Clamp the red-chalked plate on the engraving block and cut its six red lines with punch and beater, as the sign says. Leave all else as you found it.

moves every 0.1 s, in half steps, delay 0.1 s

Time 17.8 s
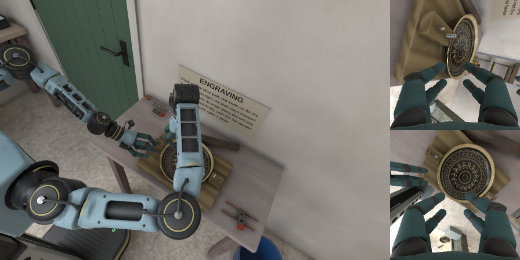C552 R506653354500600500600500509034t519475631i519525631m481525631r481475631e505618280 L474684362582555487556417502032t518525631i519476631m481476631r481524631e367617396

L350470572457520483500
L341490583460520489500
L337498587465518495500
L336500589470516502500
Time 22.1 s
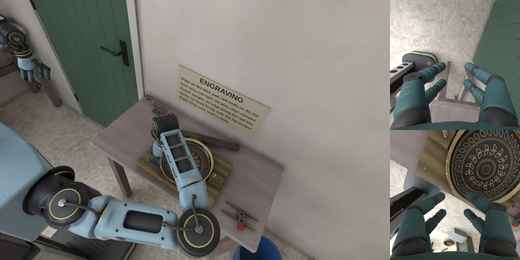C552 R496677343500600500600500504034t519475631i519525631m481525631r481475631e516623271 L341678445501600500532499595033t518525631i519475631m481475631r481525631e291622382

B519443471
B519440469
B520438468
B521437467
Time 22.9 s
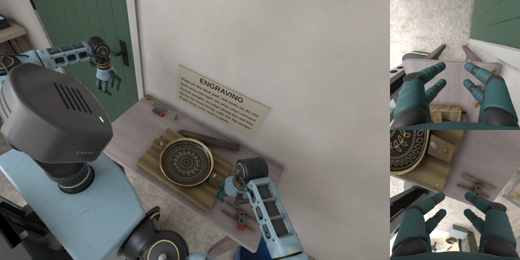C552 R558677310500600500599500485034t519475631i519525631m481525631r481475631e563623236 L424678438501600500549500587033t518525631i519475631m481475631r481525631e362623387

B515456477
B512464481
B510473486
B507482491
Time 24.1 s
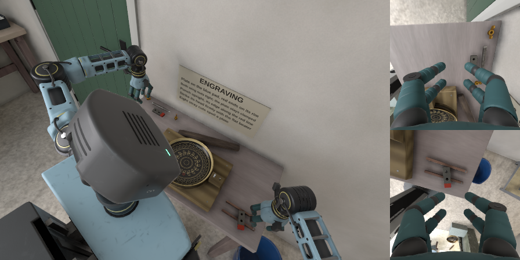C552 R580677292500600500597500477034t519475631i519525631m481525631r481475631e583623216 L458678431501600500556499583033t518525631i519475631m481475631r481525631e396622384

hold
hold
hold
R496510502 L510510503
R492522507 L521522509
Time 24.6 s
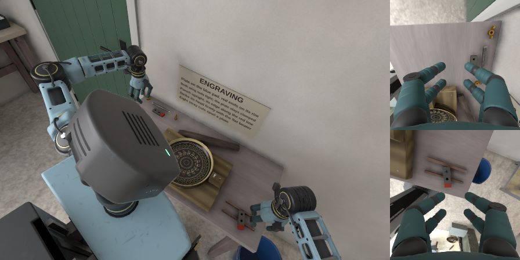C552 R580677292500600500597500477034t519475631i519525631m481525631r481475631e583623216 L457678431501600500556499583033t518525631i519475631m481475631r481525631e396623384

R486546517500498500500 L544548522
R480566528 L563570533499498502500
R475582534 L579586543
R474584533500498500500 L583590544502498501500
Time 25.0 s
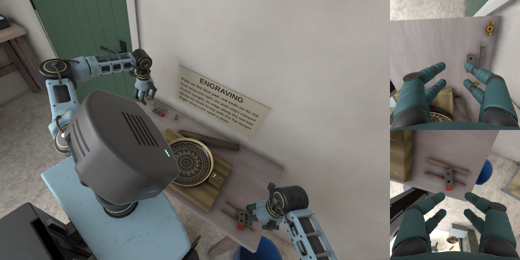C552 R578683295500600500598500478034t519475631i519525631m481525631r481475631e584624219 L463684434501600500556500583033t518525631i519475631m481475631r481525631e403621388

R477570525 L568574534
R482550516 L549552522
R488526508503498500500 L527528511
hold
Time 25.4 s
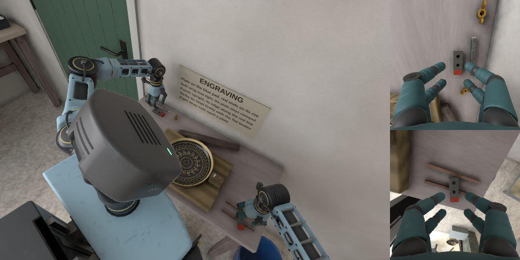C552 R575695300500600499598500479034t519475631i519525631m481525631r481475631e587627226 L475697441499600499555501584033t518525631i519475631m481475631r481525631e418622394

hold
hold
hold
hold
R500514497 L500514497500498500500
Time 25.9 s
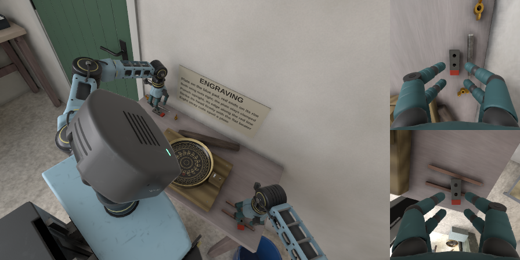C552 R574697301500600500598500479034t519475631i519525631m481525631r481475631e587627226 L477699442500600500555500584033t518525631i519475631m481475631r481525631e420622395

R501532498 L500532497
R501548498 L500548497
R501554498 L500556497
R501552498 L500552497
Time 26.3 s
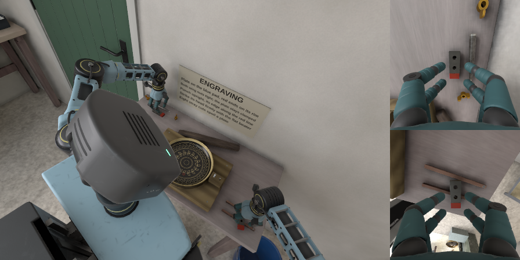C552 R574702301500600500598500479034t519475631i519525631m481525631r481475631e587628227 L477705442500600500554500584033t518525631i519475631m481475631r481525631e421624395

R500544497 L500546497
R500536497e503504515 L498538496
R498530499e503502513 L500530497e513506503
R498520499 L498518499
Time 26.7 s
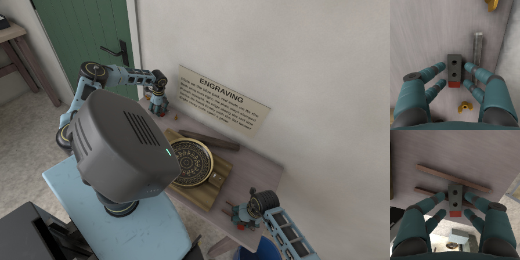C552 R575710300500600500598500479034t519475631i519525631m481525631r481475631e588631229 L477712442500600500554500584033t518525631i519475631m481475631r481525631e423627395

hold
L498508499t500501500
Rt500505500i500494500m500495500r500506500 Lt500495500i500504500m500504500r500495500
hold
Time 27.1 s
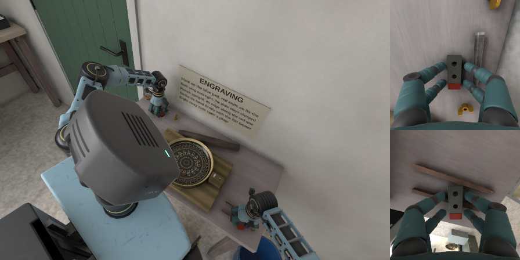C552 R574711301501600500598499480034t519475631i519525631m481525631r481475631e588630230 L477713442500600500554500584033t519524631i519475631m481475631r481525631e425627396

Rt500506500i500494500r500506500
Rt500505500i500494500r500506500 Lt500495500i500504500m500504500r500495500
Rt500503500i500494500r500506500 Lt500495500i500504500m500504500r500495500
Rt500500499i500499500r500503500 Lt500495500i500504500m500504500
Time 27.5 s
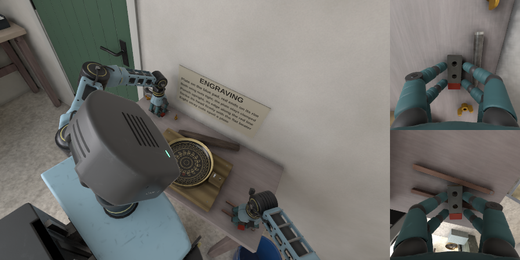C552 R575711300501600500598499480023t519481632i519520632m481524631r481481632e588630230 L477713442500600501554499584026t519521631i519479631m481478631r481520631e425627396

Rt500504499i500494498m500497500r500504499 Lt500495500i500504500m500504500r500500501
Rt500508498i500489496m500491498r500509497 Lt500497499i500503499m500503499r500497499
Rt500511496i500483493m500485496r500514494 Lt500494498i500509497m500509497r500491497
Ri500482493 Lt500490496i500514495m500514495r500485494
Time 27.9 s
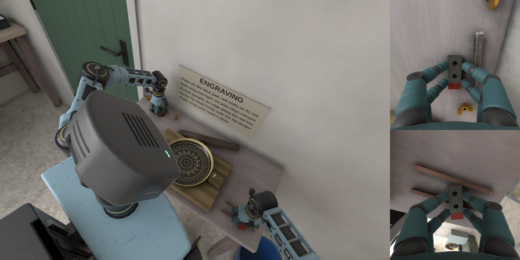C552 R575711300501600500598499480021t518482631i519520632m481524630r481484631e588630230 L477713442500600501554499584023t519519631i519480631m481479631r481519631e425627396

Li500515495m500514495r500484494
Rt500509497i500483494 Lr500485495
Lr500486495
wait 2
R496490499 L497492497
R496474502499502502500 L497476495
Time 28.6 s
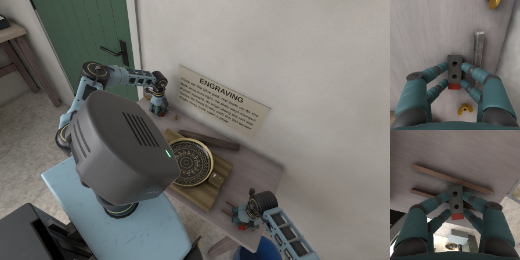C552 R575711300501600500598499480021t518483630i519520632m481523630r481485630e588630230 L477713442500600500554500584021t519518631i519481630m481480630r481518630e425627396

R489454514500516500500 L501456480
R476440527500534500500 L507438457
R457438550500564500500 L517432419500498500500
R441440573500592500500 L526434388
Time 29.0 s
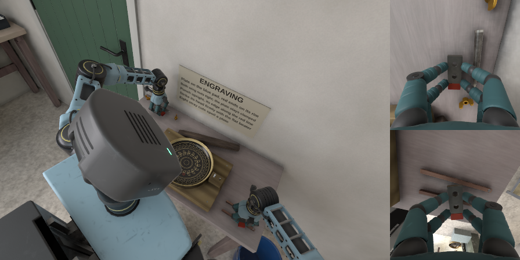C552 R573705303500600499596499472021t518482630i519519632m481522630r481485631e588629231 L477708439500600500554500584021t519518631i519481631m481480630r481517630e421624395

R430446590500610500500 L532438364
R425448596500616500500e507486619 L535440351
R424448598500618500500 L535438346498498499500e481480492
R422448597501620498500 L536436344e495476496
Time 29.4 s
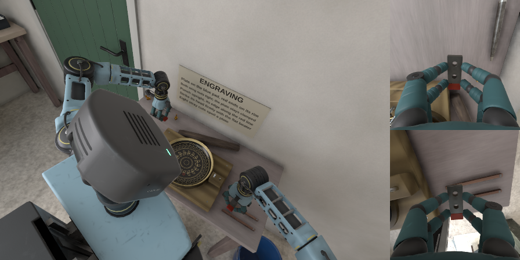C552 R563696316500600499566499425021t518482630i519519632m481522630r481485631e590628246 L483698420500600501553500585021t519518631i519481631m481480630r481517630e414621393

R422448597501620498500 L534436343e510474500
R423448595501620498500 L536438344e529474505
R426448595503616500500 L533442354e538472507
R431452588503610500500 L530448367497498500500e545470508
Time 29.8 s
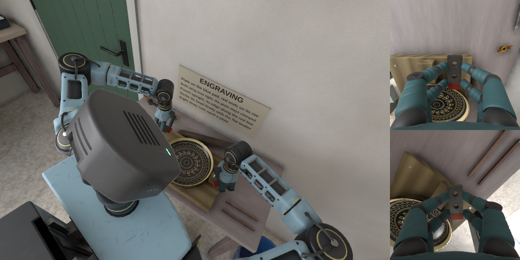C552 R550688333500600498503498400021t518482630i519519632m481522630r481485631e587624267 L489688394500600501553499585021t519518631i519481631m481480630r481517630e414617392

R444462570502588501500i500482493 L522460397e542472505
R458472549500564500500 L515472424
R476484527500538500500 L508482455
hold
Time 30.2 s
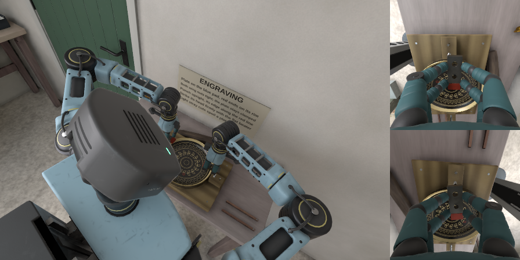C552 R540681345500600498452498413021t518482631i519519632m481522630r481485631e581622281 L494681376500600501552499585021t519518631i519481631m481480630r481517630e420612393

hold
hold
hold
hold
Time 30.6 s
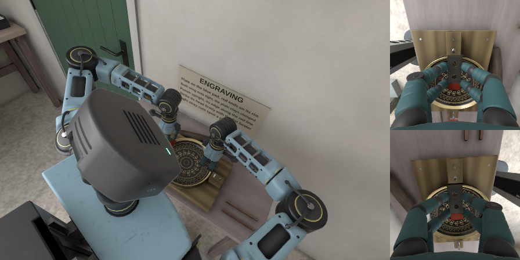C552 R538680347500600498445499417021t518482631i519519632m481522630r481485631e579621283 L494680374500600500552500585021t519518631i519481631m481480630r481517630e421612394

hold
hold
hold
L501498496
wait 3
R509504492 L492506501
R520510485500502500500 L482514506
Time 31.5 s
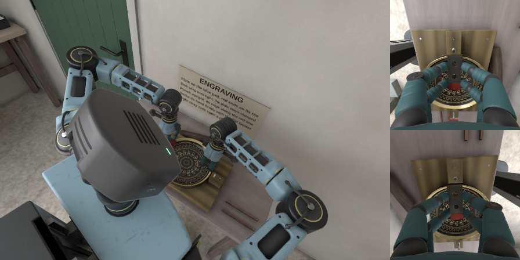C552 R538680347500600498445499417021t518482631i519519632m481522630r481485631e579621283 L494680374500600500552500585021t519518631i519481631m481480630r481517630e422612394

R530520475 L470522512
R537524470500504500500 L463528517
R537526470 L465530515
R533526475497502500500 L470526512
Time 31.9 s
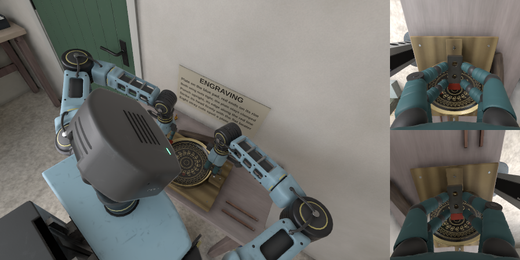C552 R543684344500600498444499417021t518482631i519519632m481522630r481485631e582623279 L490684376501600499552500585021t519518631i519481631m481480630r481517630e417614393

R522522482497502500500r500511496 L481522508
R513518490 L489518504
R505516494 L494514501
R503514497 L497514497
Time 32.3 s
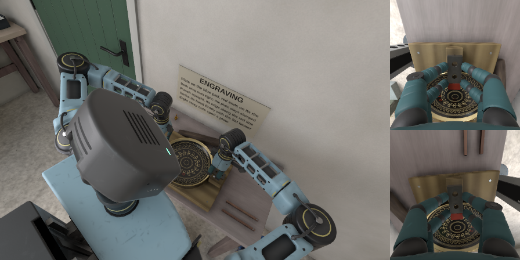C552 R547688341499600497443497418021t518482631i519519631m481522630r481484631e584625276 L487688378500600500552500585021t519518631i519481631m481480630r481517630e413617392

R500514497 L500512497
R498512499 L500512497
hold
hold
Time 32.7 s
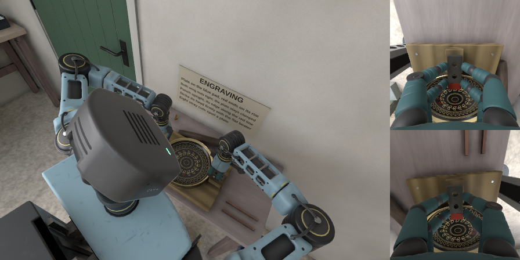C552 R547690341499600497443497418021t518482631i519519631m481522630r481484631e584626276 L486690378500600500552500585021t519518631i519481631m481480630r481517630e413618392

R500500497
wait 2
R500508497 L500508497
R500516497 L500516497
R500524497 L500524497
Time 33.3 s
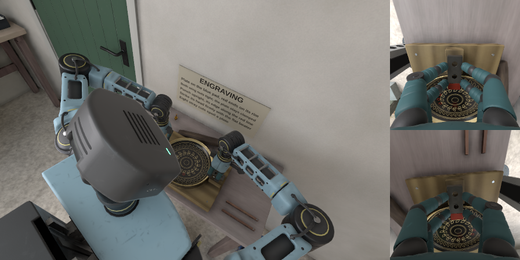C552 R547691341499600497443497418021t518482631i519519631m481522630r481484631e584626276 L486691378500600500552500585021t519518631i519481631m481480630r481517630e413618392

R500526497t500506498i500486495m500490497r500508497 L500526497t500494498i500511496m500510497r500490497
R500520497t500502499i500495498m500497499r500503499 Lt500498499i500504499m500504499r500496499
Rt500499500i500501500m500501500r500499500 L500508497t500501500i500499500m500499500r500501500
R500502497t500497500i500503500m500503500r500497500 Lt500503500i500497500m500497500r500503500
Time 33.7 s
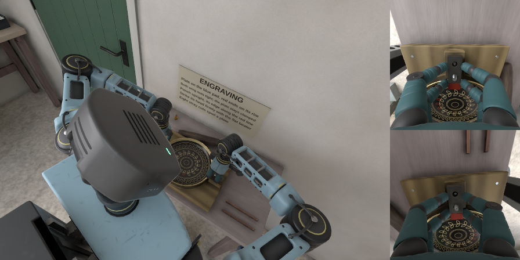C552 R547695341499600497443497418021t518482631i519519631m481522630r481484631e583628276 L486695378500600500552500585022t519518631i519481631m481480630r481518631e414619393

Rt500496500i500504500m500504500r500496500 Lt500503500i500496500m500496500r500504500
Lt500503500
Rt500497500i500503500m500501500r500495500 Lt500503500m500499500r500503500
Rm500498500
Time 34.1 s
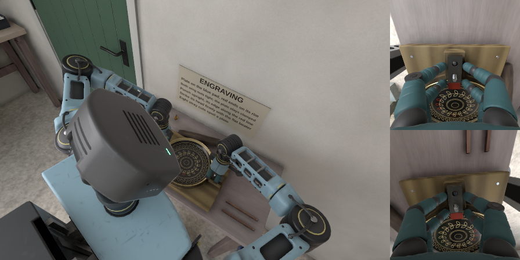C552 R547696341499600497443497418029t518478631i519523632m481526630r481480631e583628276 L486696378500600500552500585029t519522631i519477631m481476631r481521631e414619393

Rr500496500 Lr500502500
Rm500499500 Lm500499500
Rt500499500 Lt500501500
Li500499500
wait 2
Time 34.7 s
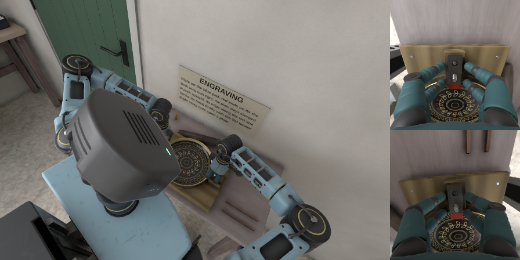C552 R547696341499600497443497418033t518475631i519525632m481524630r481475631e583628276 L486696378500600500552500585033t519525631i519476631m481475631r481524631e414619393

R500484497 L500486497
R500470497500498500500t500498500i500502499m500502500r500498500 L500472500500496500500t500496500i500503500m500504500r500497500
R505454494500486500500 L504458511500484500500t500497499i500505499m500504499r500495499
R511450486502468501500 L509454530500468500500t500497500i500503500m500503500r500497500
R522458479502438501500i500501500m500501501 L518474561500438500500t500498500i500504499m500504499r500495499e510486500
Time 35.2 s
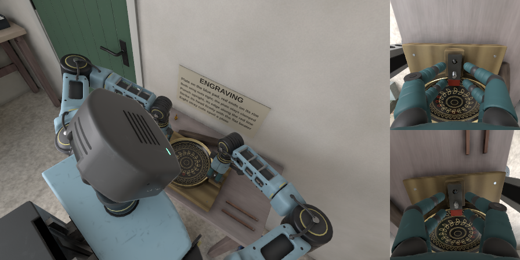C552 R547692341500600497444497417036t518474631i519526631m481525630r481474631e584627276 L487692378500600500550500587029t519522631i519477631m481477631r481522631e413619392

R530472473502410501500 L528496589502412501500t500499501i500500501m500501501r500500501
R538484469502392501500 L533514609502392501500t500498499i500505499m500504499r500495499
R540490466502384501500 L534522617502384501500t500500501i500499501m500499501r500502501
R542494464500380503500 L534524620502380501500t500501500
